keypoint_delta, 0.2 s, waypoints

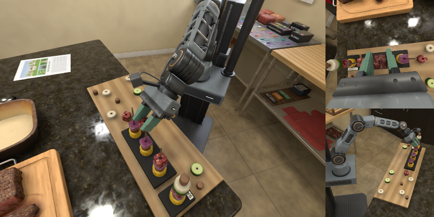R -37 352 270, -57 70 -43, -60 0 80, 32. Base. Camera 552, 4 74 68, 100 -5 0

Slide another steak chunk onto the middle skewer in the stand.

R500537500497500503503500496 B500500500
